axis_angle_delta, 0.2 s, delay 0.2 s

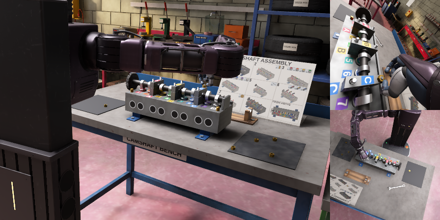R 512 -320 163, 0 0 -100, 73 68 0, 10, tips 8 24 90, 14 55 92, 5 37 62, -9 34 55, -18 34 49. Base. Camera -675 -611 445, 89 34 -31, 37 -93 5

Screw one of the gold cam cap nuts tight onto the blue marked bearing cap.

position: -1.2 0.0 0.0; rotation: 0.39 0.77 0.50 0.3; gripper: 0.9; thumb: 1.0 0.0 0.0; index: 0.0 0.0 0.0; middle: 0.0 0.0 -0.1; little: 0.0 0.0 0.0
base: 0.0 0.0 0.1
